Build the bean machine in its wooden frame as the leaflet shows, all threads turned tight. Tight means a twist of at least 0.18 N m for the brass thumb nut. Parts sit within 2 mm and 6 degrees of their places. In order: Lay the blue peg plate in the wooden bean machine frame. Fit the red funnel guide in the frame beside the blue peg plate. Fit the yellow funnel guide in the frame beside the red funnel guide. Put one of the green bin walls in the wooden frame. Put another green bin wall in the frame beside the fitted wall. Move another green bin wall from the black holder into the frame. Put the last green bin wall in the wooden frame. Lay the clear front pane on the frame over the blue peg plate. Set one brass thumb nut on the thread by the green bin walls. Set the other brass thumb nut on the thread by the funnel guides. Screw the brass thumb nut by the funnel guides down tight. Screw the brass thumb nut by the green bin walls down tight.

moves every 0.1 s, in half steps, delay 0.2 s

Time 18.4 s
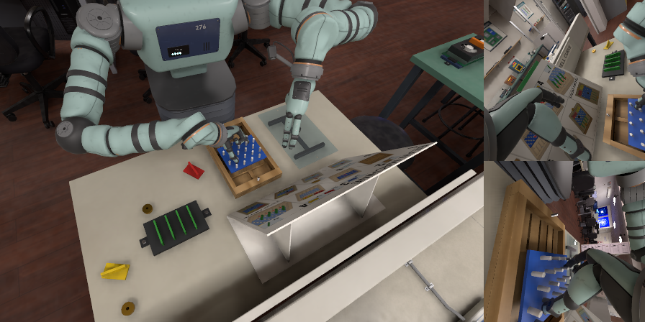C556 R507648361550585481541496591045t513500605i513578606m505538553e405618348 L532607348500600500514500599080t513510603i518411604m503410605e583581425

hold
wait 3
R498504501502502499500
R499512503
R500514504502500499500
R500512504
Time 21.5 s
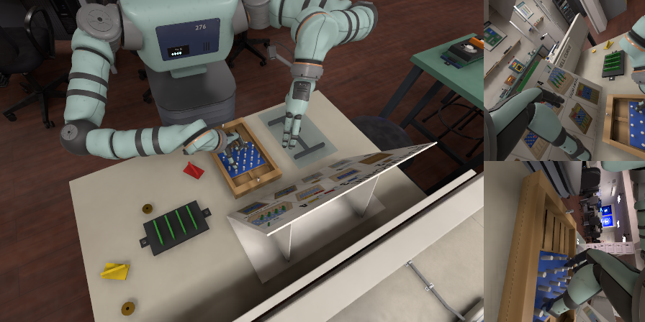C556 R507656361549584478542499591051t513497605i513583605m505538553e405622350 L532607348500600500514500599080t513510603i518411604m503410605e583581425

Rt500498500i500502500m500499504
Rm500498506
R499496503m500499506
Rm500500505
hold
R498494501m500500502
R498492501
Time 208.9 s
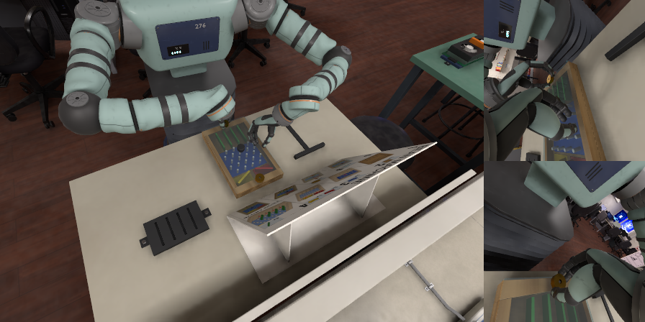C556 R493650390500600500539500592018t511523604i518555605m504553604e420595345 L521650370491593465587490451013t512474605i518448605m504448605e582616431

R498496501500546500500t504514496i499490497
R499498503499546498500t506514496
R496498502499544498500t507516495i499489496m500495498
R496496502500544500500t508518494i499488496
R498496501500546500500t509520493i499487496m500494498 Li501495502
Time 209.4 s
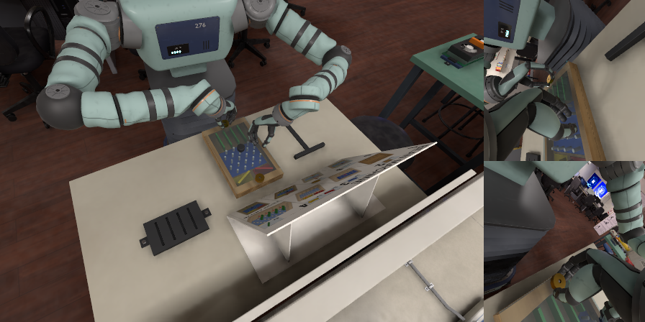C556 R493650390500600500571500570017t508524603i518554605m504553604e413590344 L521650370491593465586490451014t512474605i518448605m504448605e582616431

R498498501500546500500t510520493
R498498501500546500500t511520493
R498498501500536500500t512520493i498487495m500493497
hold
Rt514520493
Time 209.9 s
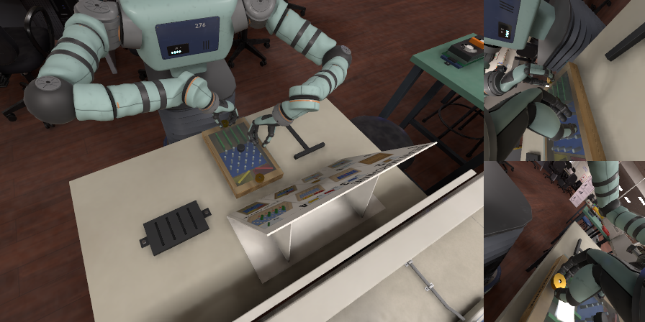C556 R493650390500600500593500536016t506525603i519554605m504553605e411587344 L521650370491593465586490451013t512474605i518448606m504448605e582616431

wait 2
Rt508510498i499493498m500497499 Li501494501
Rt499500500i500499500m500500501
Rt500499500i500501500m500501500
Rt501498500i500502500m500501500
R498498501t502498500i500502500m500502499
Rt501497500i500502500m500503500
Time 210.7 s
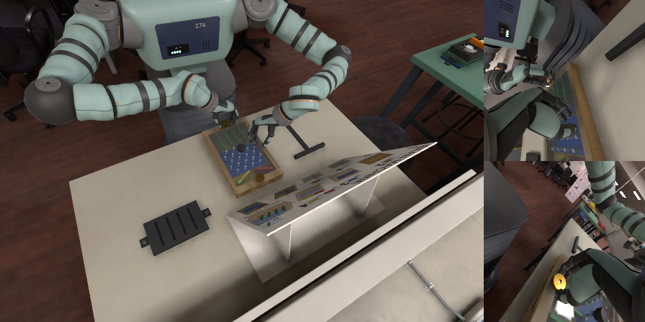C556 R493650390500600500594500535021t505523603i519557605m503555605e411587344 L521650370491593465586490451013t512474605i518448605m504448605e582616431

Rt503495501i499505500m500506500
Rt505496501
Ri499502500m500503500
Rt504499500
Rt502500500
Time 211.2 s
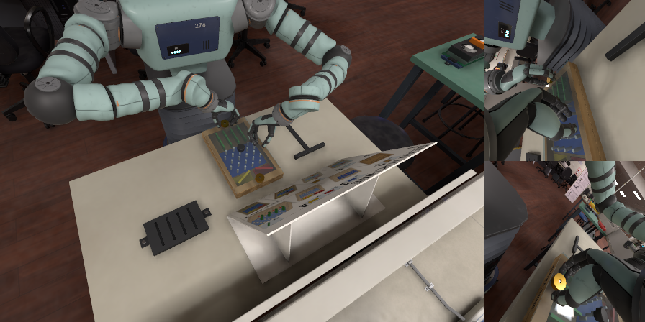C556 R493650390500600500594500535030t511518604i518561605m503561605e411587344 L521650370491593465586490451013t512474605i518448605m504448605e582616431

hold
hold
R499498503500478500500
R501498502500454500500
R500498500500446500500i499500500 Li501494501
R500498500500446500500
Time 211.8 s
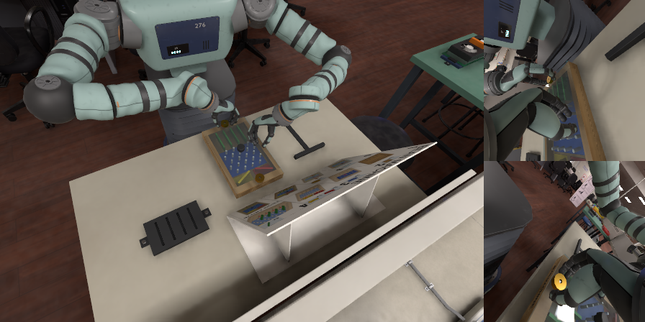C556 R493650390500600500584500555030t512518604i518561605m503561605e412585344 L521650370491593465586490451013t512474605i518448605m504448605e582616431

R500496500500446500500
R501496502500446500500t501500500
R499498503500446500500
R499498503500446500500
R499498503500446500500
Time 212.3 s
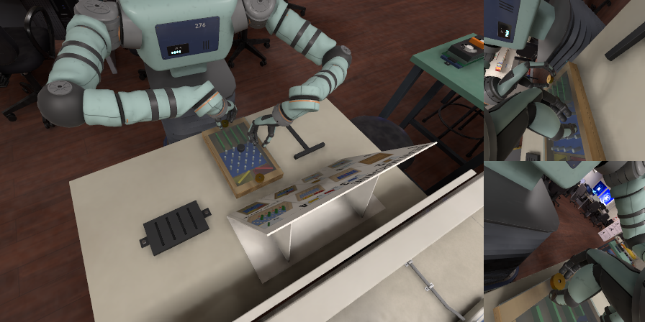C556 R493650390500600500545500589030t513518604i517561605m503561605e417590344 L521650370491593465586490451014t512474605i518448605m504448605e582616431

R501496502500450500500
R500496500500470500500 Li501495502
R498498501500490500500
hold
hold
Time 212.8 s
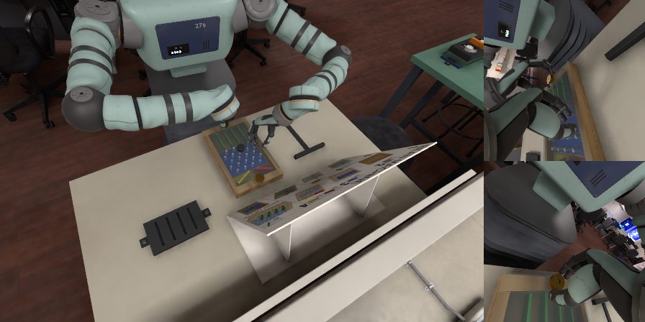C556 R493650390500600500517499599030t513518604i517561605m503561605e424594346 L521650370491593465587490451013t512474605i518448605m504448605e582616431

hold
Rt500504500i500496500m500496500
hold
Ri500496500m500496500
Rt500499500i500496500m500496500
Rt500498500i500496500m500496500
Ri500501500m500496500
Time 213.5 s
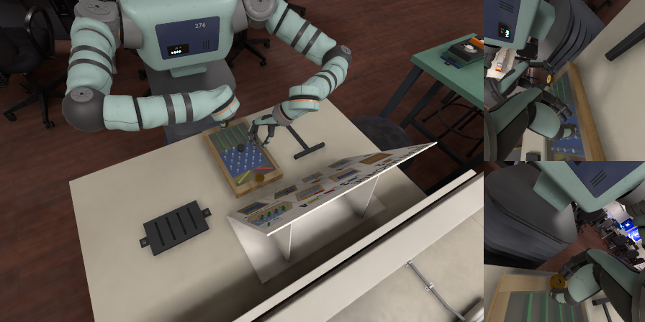C556 R493650390500600500517500599024t513520604i517556605m503556605e424594346 L521650370491593465586490451013t512474605i518448605m504448605e582616431

Rm500495500
Rm500495500
Rt500504500i500497500m500499500
Rt501514497i500491498m500497498 Li501494501
Rt502521494i500486496m500494497
Rt502516496i500490497m500495497
R500498500498510501500t502516496i499489497m501493498
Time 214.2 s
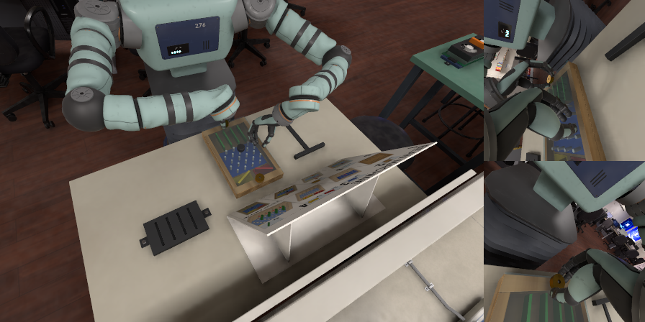C556 R493650390500600500517500599018t512522604i518555605m503552605e424594346 L521650370491593465587490451013t512474605i518448605m504448605e582616431

R498498501498526501500
R498498501500538500500
R500498500500542500500t504518495i499488496m500492497
R499498498500542500500t506521493i499487495m500491496
R499498498499542498500t508523492i499486495m500490496e477480497
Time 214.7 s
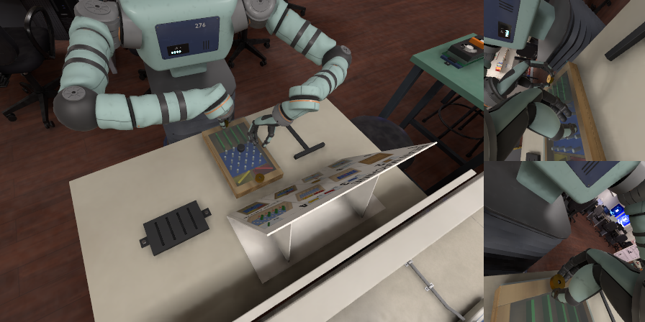C556 R493650391499600500545501589018t508522604i518554605m504552606e419592345 L521650370491593465586490451013t512474605i518448605m504448605e582616431

R499498498499542498500t510523492i499485495
R496498502500542500500i499484494m500493497 Li501495502
R495496504500542500500t511521493m500495497
R495496504500542500500
R495496504500542500500
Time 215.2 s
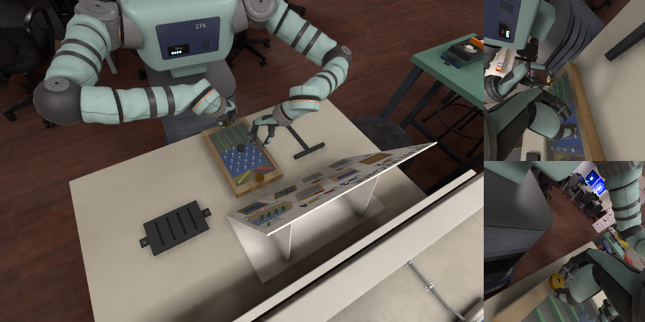C556 R494650390500600499573500568014t506524603i517554605m503549604e414585344 L521650370491593465587490451014t512474605i518447606m504448605e582616431

R496498502500542500500t513522492
R498498501502532499500
R498496501500516500500
Rt514522492m500493497
hold
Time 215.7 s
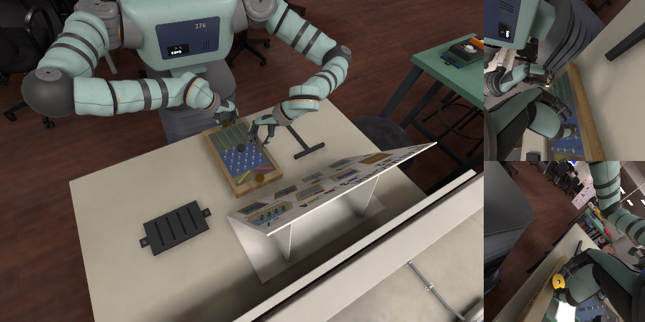C556 R493650390500600500590500543016t507524603i517554605m503551605e413582344 L521650370491593465587490451013t512474605i518448606m504448605e582616431

hold
Rt508512497i500492498m501497499
Rt499500500i500499500m500501500
Rt500499500i500501500m500502500
Rt501498500i499502500m500502500
Rt501498500i499502500m500502500
Rt501497500i499502500m500502500
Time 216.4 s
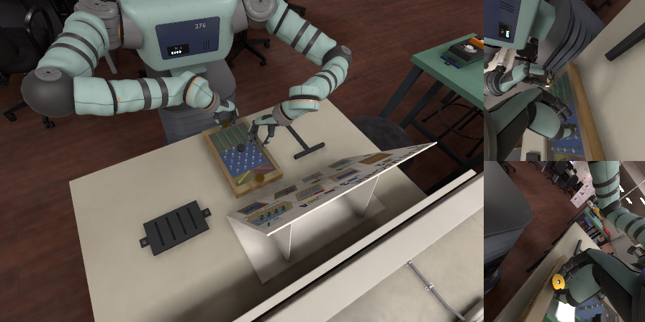C556 R493650390500600500590500543019t506522604i518555605m503552605e413582344 L521650370491593465586490451013t512474605i518448606m504448605e582616431

Rt503495501i500506500m501508500
Rt504497501
Rt504498501i501502500
Rt503500500 Li501494501
Ri500499500
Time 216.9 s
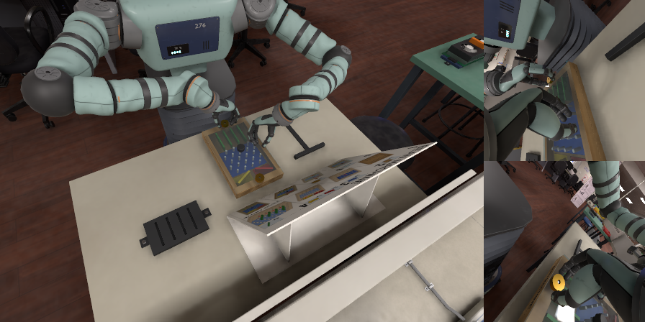C556 R493650390500600500590500543031t510517604i518562605m504561605e413582344 L521650370491593465586490451013t512474605i518448606m504448605e582616431

hold
R499498503t501500500
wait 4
R498500501
hold
hold
hold
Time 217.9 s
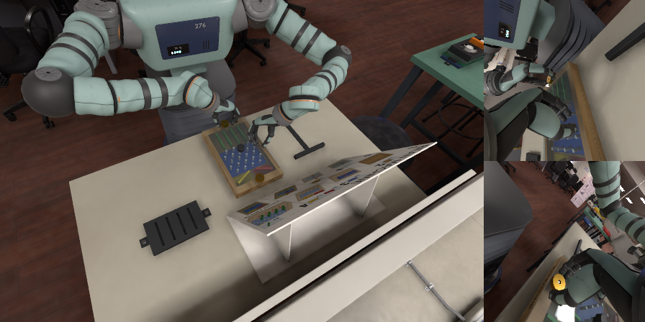C556 R493650390500600500590500543031t512518604i518561605m504561605e413582344 L521650370491593465586490451013t512474605i518448605m504448605e582616431

R498498501500474500500
R498498501500446500500
R501498502500438500500
R499498503500438500500
R499498503502438499500
R498498501502438499500
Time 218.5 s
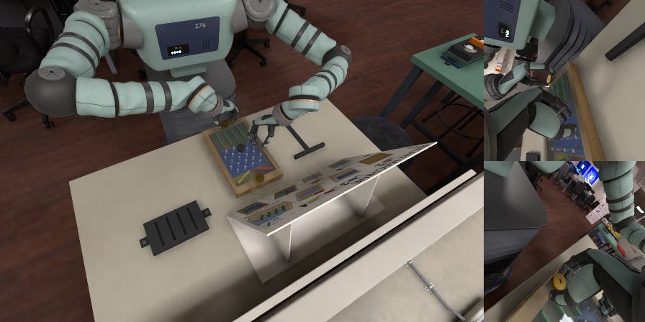C556 R493650390500600499568501573031t512518604i518561605m504561605e416585344 L521650370491593465587490451013t512474605i518448605m504448605e582616431

R498498501500436500500
R499496503500442500500
R499498503500466500500
R498498501500488500500
Li501495502
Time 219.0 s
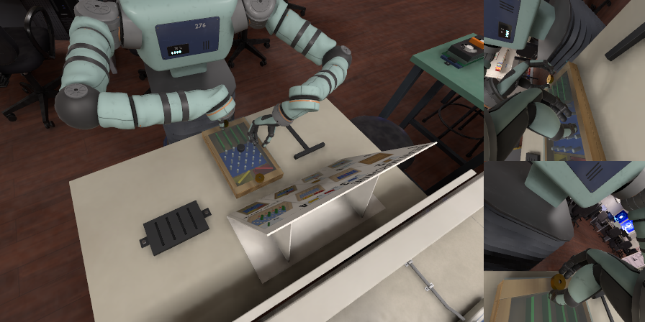C556 R493650390500600501518499598031t512518604i518561605m504561605e424592345 L521650370491593465587490451014t512474605i518447605m504448605e582616431

hold
hold
Rt500505500i500494500m500496500
hold
R500498500i500494500m500496500
Rt500499500i500494500m500496500 Li501494501
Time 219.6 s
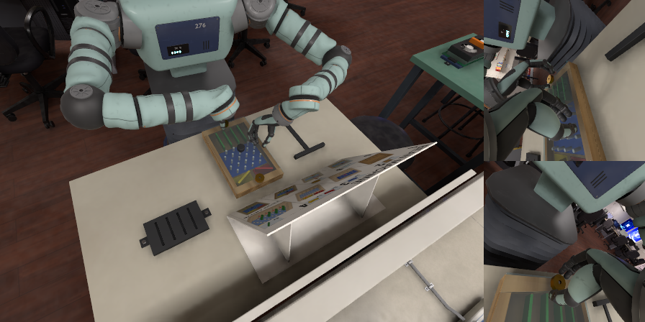C556 R493650390500600501516500599026t512519604i518558606m504559605e424592345 L521650370491593465587490451013t512474605i518448606m504448605e582616431

Ri500499500m500496500
Rm500496500
Rm500496500
Rm500495500
Rt501506499i500494498m500499499
Rt501515497i499488497m500497498
